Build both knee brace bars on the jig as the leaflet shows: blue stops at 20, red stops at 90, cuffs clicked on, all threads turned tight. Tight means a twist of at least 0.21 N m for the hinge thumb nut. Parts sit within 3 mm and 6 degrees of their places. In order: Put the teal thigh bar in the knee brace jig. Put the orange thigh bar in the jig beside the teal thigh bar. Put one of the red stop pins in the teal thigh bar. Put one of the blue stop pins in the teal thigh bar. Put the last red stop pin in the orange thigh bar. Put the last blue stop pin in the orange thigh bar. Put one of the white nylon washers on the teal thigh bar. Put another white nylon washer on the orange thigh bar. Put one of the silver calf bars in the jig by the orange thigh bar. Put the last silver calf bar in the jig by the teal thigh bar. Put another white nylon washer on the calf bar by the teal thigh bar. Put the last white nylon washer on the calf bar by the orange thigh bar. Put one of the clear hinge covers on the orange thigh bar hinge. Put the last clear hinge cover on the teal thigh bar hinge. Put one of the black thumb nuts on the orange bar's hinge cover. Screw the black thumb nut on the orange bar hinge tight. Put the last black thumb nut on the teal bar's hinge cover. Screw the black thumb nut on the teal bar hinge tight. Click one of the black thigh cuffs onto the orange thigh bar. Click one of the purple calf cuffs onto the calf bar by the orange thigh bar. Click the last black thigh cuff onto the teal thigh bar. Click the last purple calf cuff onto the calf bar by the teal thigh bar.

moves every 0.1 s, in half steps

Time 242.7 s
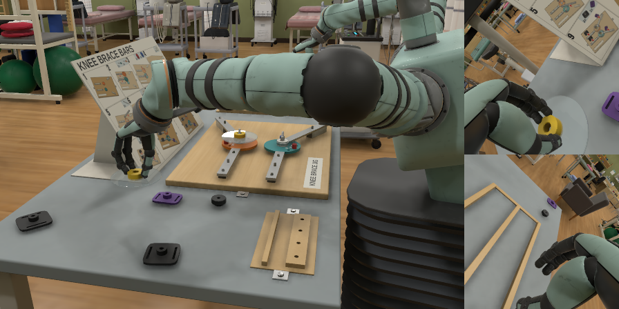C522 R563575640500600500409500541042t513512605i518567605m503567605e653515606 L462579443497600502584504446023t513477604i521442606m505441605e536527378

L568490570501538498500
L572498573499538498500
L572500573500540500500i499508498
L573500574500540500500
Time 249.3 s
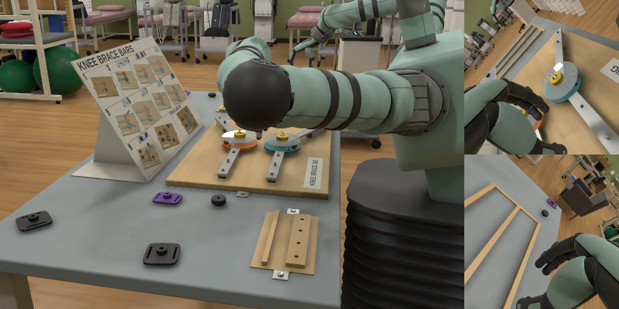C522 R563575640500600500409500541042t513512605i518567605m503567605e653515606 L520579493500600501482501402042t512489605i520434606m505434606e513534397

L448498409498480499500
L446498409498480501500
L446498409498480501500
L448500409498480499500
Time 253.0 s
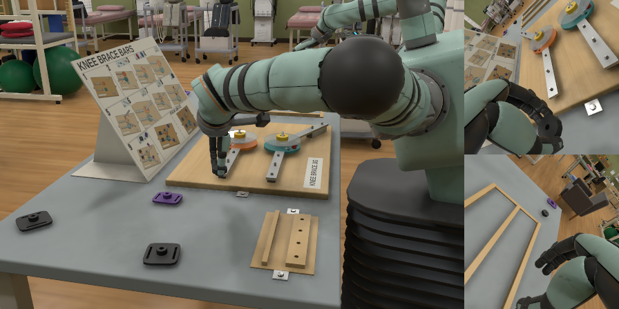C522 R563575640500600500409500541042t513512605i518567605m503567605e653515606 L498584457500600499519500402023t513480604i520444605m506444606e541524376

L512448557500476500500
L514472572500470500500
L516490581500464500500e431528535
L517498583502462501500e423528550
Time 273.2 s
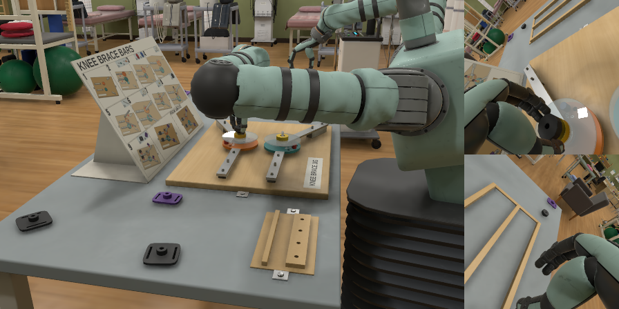C522 R563575640500600500409500541042t513512605i518567605m503567605e653515606 L509587524501600499542499409033t512483604i520438606m505438606e500540429

L501496498500402500500
L501496498499404502500
L501498498499404502500
L501496498499406504500t500497500i500503500m500504500
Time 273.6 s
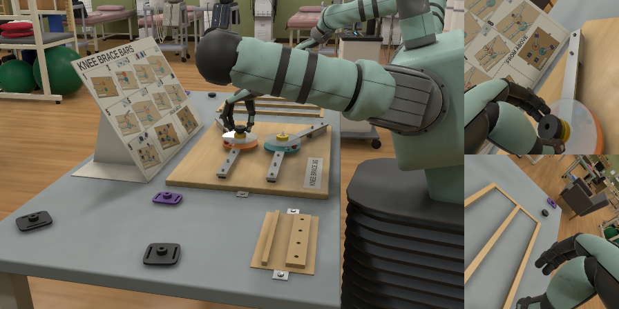C522 R563575640500600500409500541042t513512605i518567605m503567605e653515606 L509588524502600501592499461033t513483604i520438606m505438606e501530444

L501494498497424503500t500495500i500506500m500506500
L501494498498448501500
L501496496498490501500i500502499m500502499
L501498496498534501500t501490498i500504499m500504498
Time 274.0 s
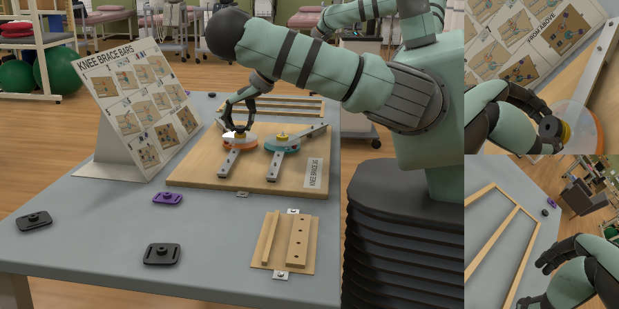C522 R563575640500600500409500541042t513512605i518567605m503567605e653515606 L509587524500600500599499484026t513480605i520442605m505442606e505522454

L501498496500566500500t502483495i499507498m500507497
L501498496500588500500t501481494i499509498m500508497
L499498496500596500500t501481494i499511497m500510497
L501498496502598499500t500483495
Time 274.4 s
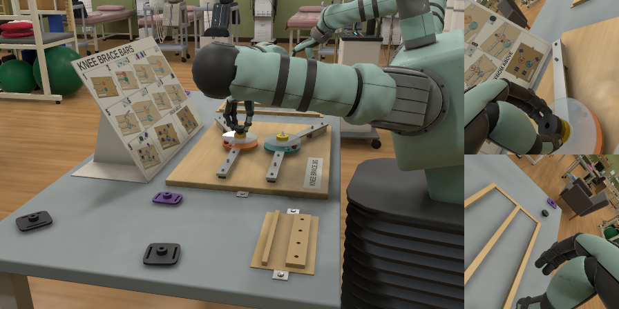C522 R563575640500600500409500541042t513512605i518567605m503567605e653515606 L509587524501600499568499427022t514477604i521442605m505443605e500534438

L501496498502598499500i498510497m500509497
L499496498502598501500t500484495i498509498m500508497
L499498498502598501500t500486496i498508498m500507497
L501498498502598499500t500488497i499507499m500506498
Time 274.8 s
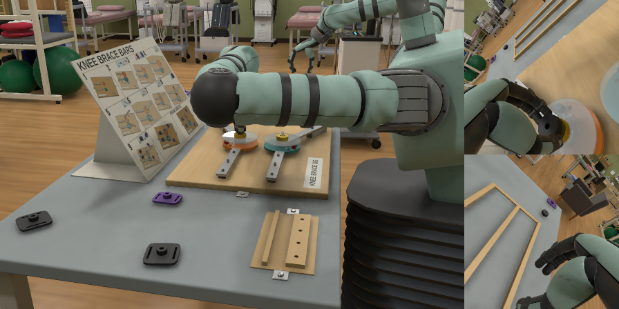C522 R563575640500600500409500541042t513512605i518567605m503567605e653515606 L509587524500600499509499400022t514478604i520442605m505443605e500543428

L501496498501598498500t499489497
L501496498501598498500m500506498
L501498498501598498500t499490497i499507498m500505498
L501496498502594499500t499493499i499505499m500504499
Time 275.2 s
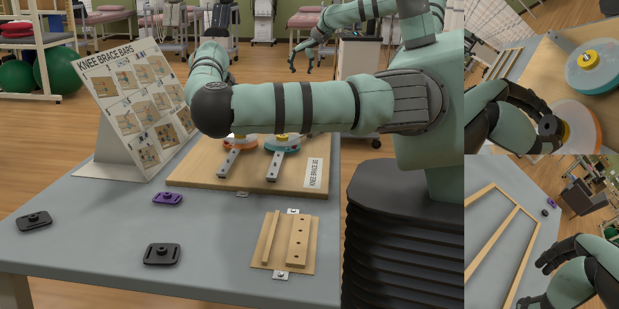C522 R563575640500600500409500541042t513512605i518567605m503567605e653515606 L509587524500600499432500427023t513478604i520442605m506443605e499550435

L501496496502576499500t500498500i500502500m500502500
L503498497500550500500t501500500i500499500m500499500
L503496497498508501500t501501500i500499500
L501496496498466501500t500502500i500498500m500498500
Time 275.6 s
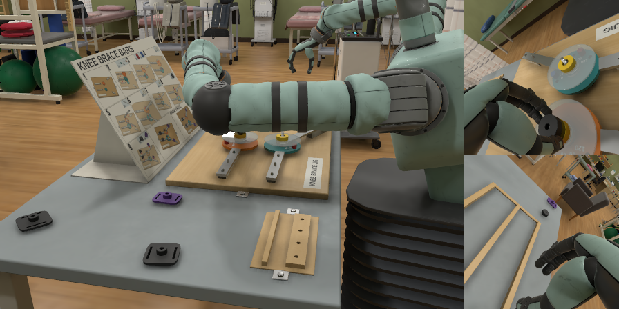C522 R563575640500600500409500541042t513512605i518567605m503567605e653515606 L509587524500600499417500444026t513480605i520441606m505441605e499552443

L501498496500432500500t500502500i500497500m500498500
L501498496500412500500t500504500i500496500m500497500
L501498498500404500500t500503500
L501496498502402501500
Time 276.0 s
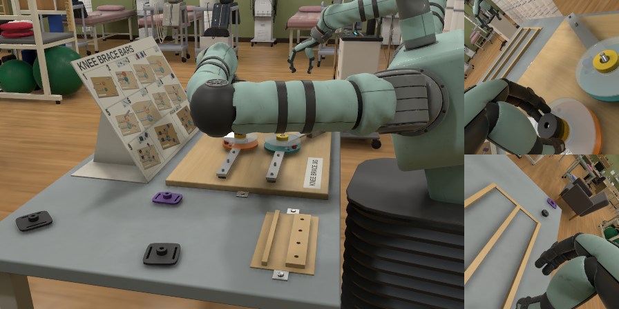C522 R563575640500600500409500541042t513512605i518567605m503567605e653515606 L508588523500600498469498405033t513483605i520437606m505438606e499548431

L502496499502404501500
L502496499502404501500i500501500
L502496499502402501500
L502496499502402501500
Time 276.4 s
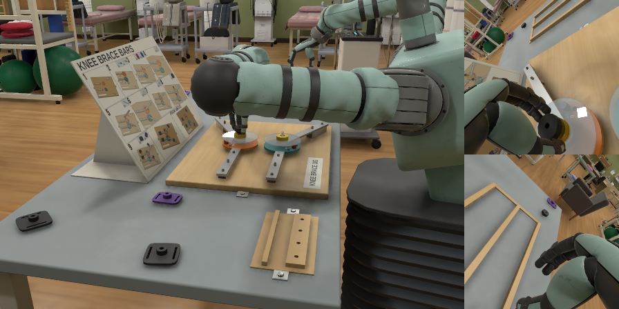C522 R563575640500600500409500541042t513512605i518567605m503567605e653515606 L509588523501600499542499409033t513483605i520437606m505438606e500539429

L502496499499404502500
L502496499499402502500t499500500
L500494500499402502500
L500494500499406504500t499497500i500504500m500503500
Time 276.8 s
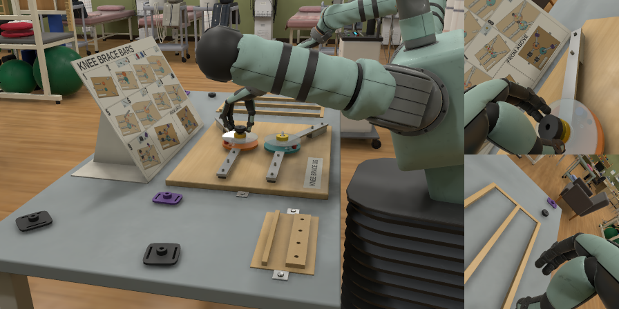C522 R563575640500600500409500541042t513512605i518567605m503567605e653515606 L509587524502600500592498462033t513483605i520438606m505438606e501528444

L501496498499424504500t500495500i500506500m500506500
L501496496499450502500t500495500
L501496496499492502500t501496499i499502499m500501499
L501496496500532500500t501491497i499504498m500503498
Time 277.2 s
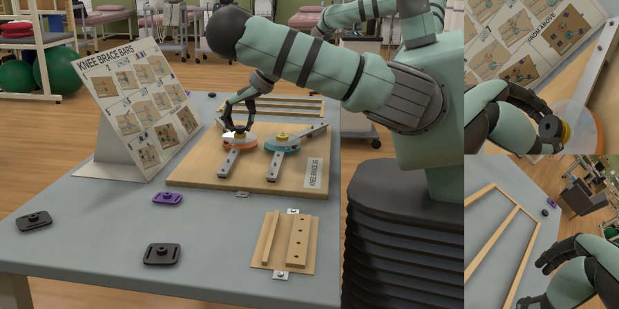C522 R563575640500600500409500541042t513512605i518567605m503567605e653515606 L509587524500600500599500484026t513480605i520442606m505442605e505521454

L501496496500566500500t502484496i499507498m500506497
L503496497500588500500t501482495i499509498m500508497
L501496498500596500500t501480494i499511497m499508497
L501496498500598500500t501479493i498514496m499510496
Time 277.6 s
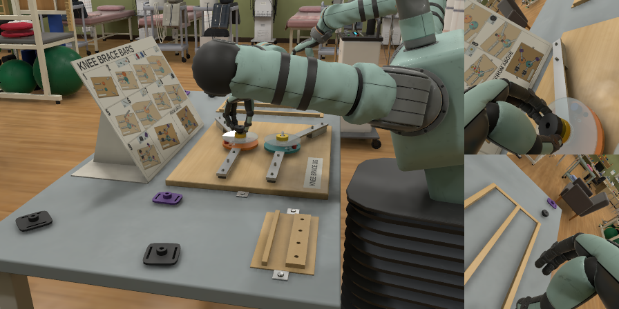C522 R563575640500600500409500541042t513512605i518567605m503567605e653515606 L509587524500600499568499427023t514478604i520442605m505443604e500533438

L501496498502598501500
L501496498502596499500i498513496m500509497
L501496498502596499500t500481494i499512497
L501496498502598499500t500482495i499511497m500507498
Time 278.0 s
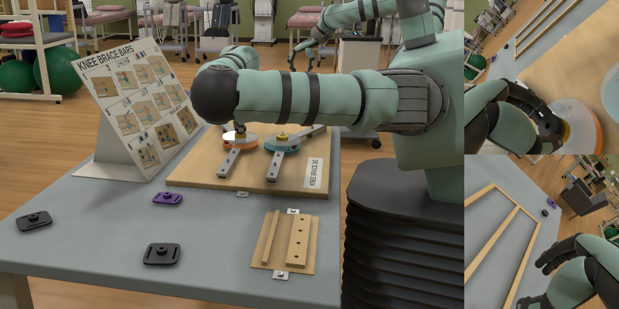C522 R563575640500600500409500541042t513512605i518567605m503567605e653515606 L509587524500600499500499400022t513478604i520442605m505443604e500542428

L501496498501598498500t499484495
L501496498501598498500t499486496i499509498m500506498
L501496498502598499500t499488496i499508498
L503496497502594499500t500489497m500505498
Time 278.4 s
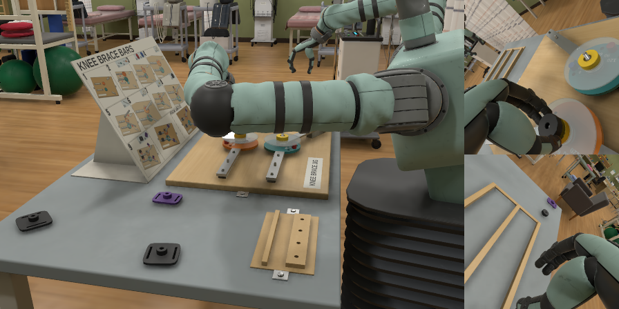C522 R563575640500600500409500541042t513512605i518567605m503567605e653515606 L508587524500600500432500427023t512478604i520442605m505443605e499550435

L503496497500576500500t500490497
L501496498499554502500t501488497
L501496496500528500500
L503496497500508500500t501490498m500505499
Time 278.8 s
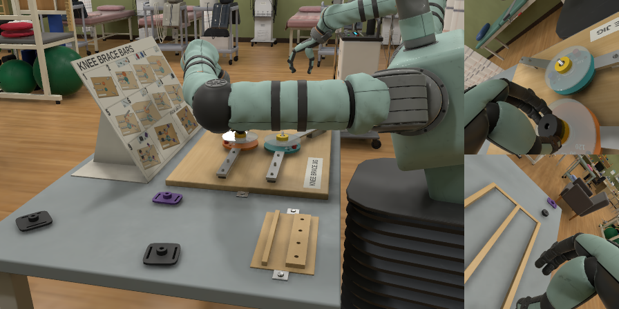C522 R563575640500600500409500541042t513512605i518567605m503567605e653515606 L509587524501600500411501454023t512478604i520442605m505443605e499551444

Lt501489498
hold
Lt501491498i499505499m500504499
Lt500497499i500502499m500501499
L501496496500498500500t500501500i500499500m500499500
L501496496500480500500t500501500i500499500m500499500
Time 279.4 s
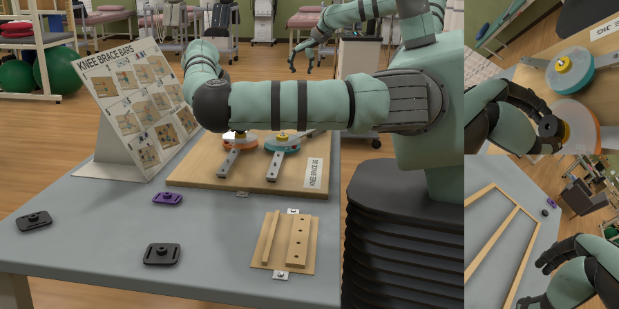C522 R563575640500600500409500541042t513512605i518567605m503567605e653515606 L509587524500600500412500453025t512480604i520442605m505442605e499551444

L501496496500458500500t500502500i500498500m500498500
L501496496500434500500t500502500i500497500m500498500
L501498498500412500500t500503500m500497500
L501498498500404500500t500502500m500498500
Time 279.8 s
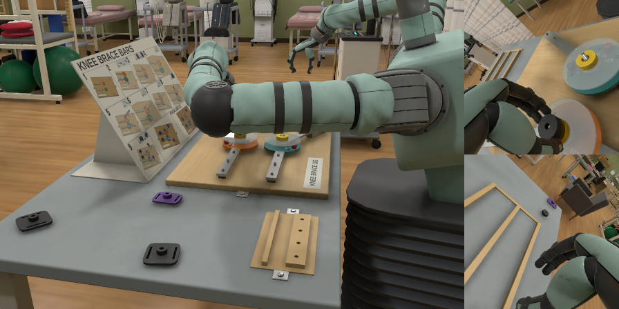C522 R563575640500600500409500541042t513512605i518567605m503567605e653515606 L508587524500600499444499417030t511482604i520439605m505439605e499549434

L501496496502404501500
L503496497501404502500t501501500
L502496499502404501500
L502496499502404501500
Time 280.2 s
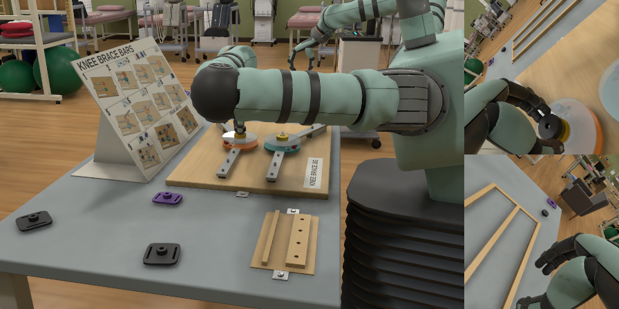C522 R563575640500600500409500541042t513512605i518567605m503567605e653515606 L509587524500600499515499401032t512483604i520438605m505438605e500540428

L502496499500404500500
L502496499499404502500
L502496499499402502500
L501496498499402502500
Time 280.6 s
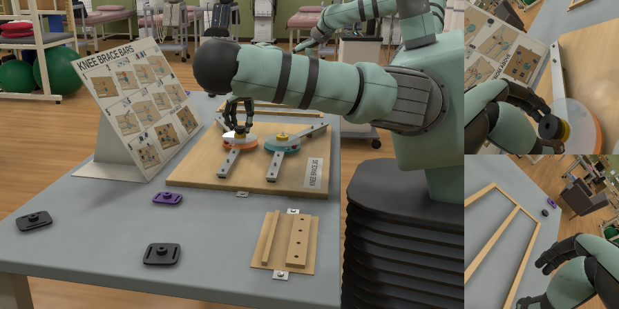C522 R563575640500600500409500541042t513512605i518567605m503567605e653515606 L509587524502600500578499438033t512483604i520438605m505438605e501531439

L501496498499406504500t500497500i500503500m501503500
L501496498497424503500t500495500i500505500m501505500
L501496498498450501500
L501496496498492501500t501498500i500501500m500501500
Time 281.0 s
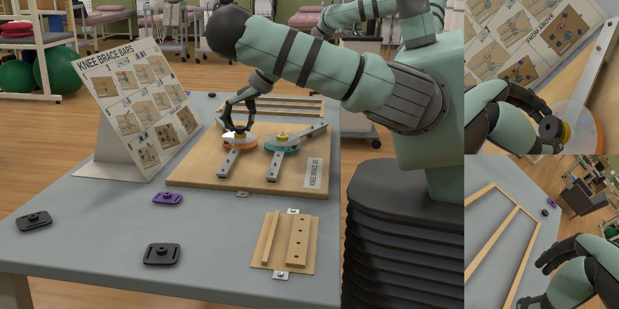C522 R563575640500600500409500541042t513512605i518567605m503567605e653515606 L509587524501600500599499486027t512481604i520441605m506441605e505520455

L501496496499532502500t502491498i499503499m499503499
L501498496500566500500t502482495i499508498m499507497
L501498496500588500500t502478493i498511497m499510496
L499496496500596500500t501480493
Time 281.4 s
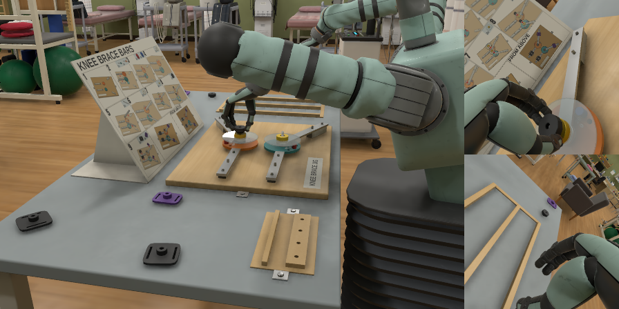C522 R563575640500600500409500541042t513512605i518567605m503567605e653515606 L509587524501600500586499448023t514477604i520442605m505443605e501529443

L501496498500598500500t500479493i498513496m500510496
L501498498502598501500t500480494m500510497
L499498498502598499500t499481494i499513497
L499496498501598498500t499482494i499511497m500508497
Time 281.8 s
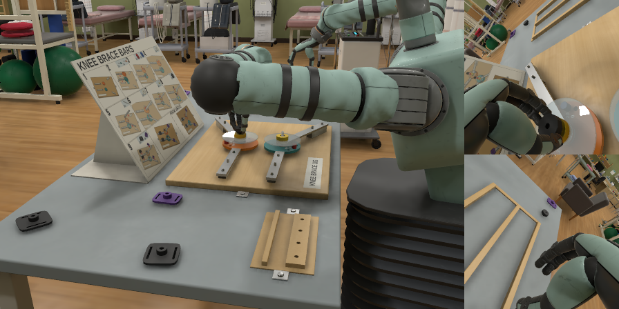C522 R563575640500600500409500541042t513512605i518567605m503567605e653515606 L509587524500600499527499404022t514478604i520442605m504444605e500539429

L499496498502598499500t498484495i499509498m501507498
L501498498502598499500t498487496i499507498m501505498
L501498498501596498500t498489497
L501496498501598498500t498491498i499506499m500504499
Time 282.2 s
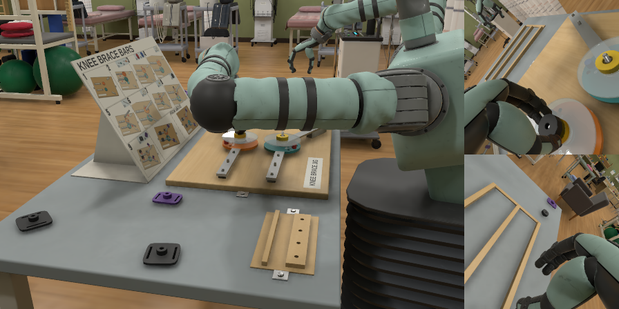C522 R563575640500600500409500541042t513512605i518567605m503567605e653515606 L508587524500600499455499411023t512477604i520442605m505442605e499547432

L502496499501596498500t499494499i500505499m500504499
L502496499501576498500t500498500i500502500m500502500
L502496499500550500500t501500500i500499500m500499500
L503496497500508500500t501500500i500498500
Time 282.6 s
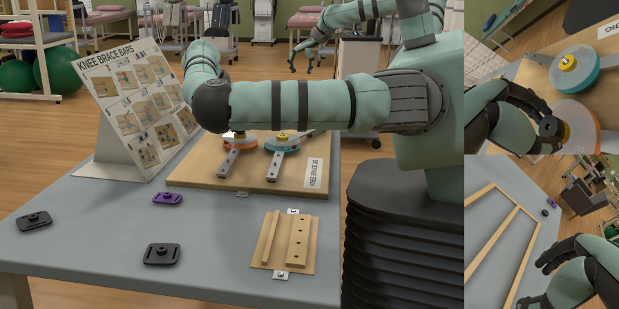C522 R563575640500600500409500541042t513512605i518567605m503567605e653515606 L508587524500600500414500450025t512479605i520441605m505442605e499551443

L501498496500466500500t500501500i500498500m500498500
L501498496500434500500t500502500i500497500m500498500
L501496496500412500500t500503500i500497500m500497500
L501496498500404500500i500498500m500497500
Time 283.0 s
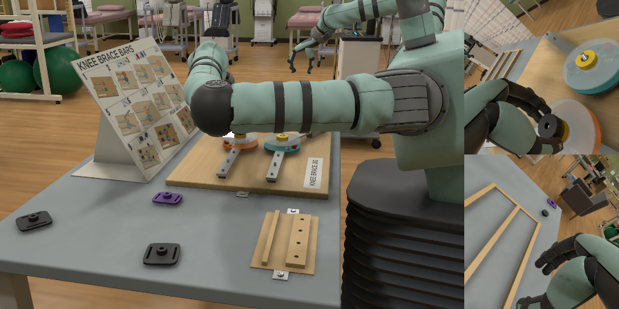C522 R563575640500600500409500541042t513512605i518567605m503567605e653515606 L509587524500600499444499417030t512481605i520438605m505439605e499549434

L501496498502404501500i499500500
L502496499502404501500t501502500i500501500m500500499
L502496499502402501500m500501500
L502496499500402500500
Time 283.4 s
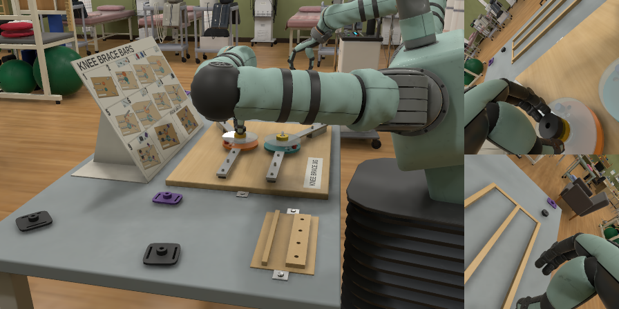C522 R563575640500600500409500541042t513512605i518567605m503567605e653515606 L508588524500600499506499400032t512483605i520438605m505438605e500539428

L502496499500402500500
L502496499501402502500
L502496499501404502500
L501494498499404502500
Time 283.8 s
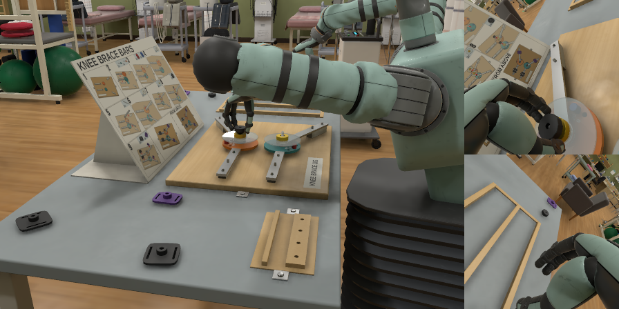C522 R563575640500600500409500541042t513512605i518567605m503567605e653515606 L509588524501600500578499438033t513483605i520438605m505438605e501530439

L501494498498406501500t500497500i500503500m500503500
L502496499497422503500t500495500i500506500m500505500
L501496498499448504500t500495500m500505500
L501496498499490502500t500497499i499502499m500501499
